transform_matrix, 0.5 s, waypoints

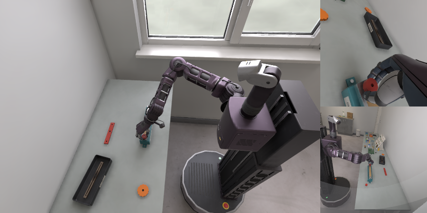R 515 -24 73, -1 0 -100, 83 56 -1, 20, tips 11 23 104, 20 56 105, 4 56 105, -8 35 47, -18 35 43. Base. Camera 341 433 942, 10 -61 -78, -99 -10 -4
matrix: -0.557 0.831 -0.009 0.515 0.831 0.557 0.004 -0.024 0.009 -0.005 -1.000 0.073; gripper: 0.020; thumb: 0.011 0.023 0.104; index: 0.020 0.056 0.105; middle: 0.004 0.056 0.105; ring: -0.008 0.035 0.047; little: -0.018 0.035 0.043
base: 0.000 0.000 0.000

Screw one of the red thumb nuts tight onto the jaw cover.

matrix: 0.019 1.000 -0.004 0.516 1.000 -0.019 0.004 -0.024 0.004 -0.004 -1.000 0.072; gripper: 0.023; thumb: 0.011 0.021 0.104; index: 0.020 0.059 0.105; middle: 0.004 0.059 0.105; ring: -0.009 0.035 0.048
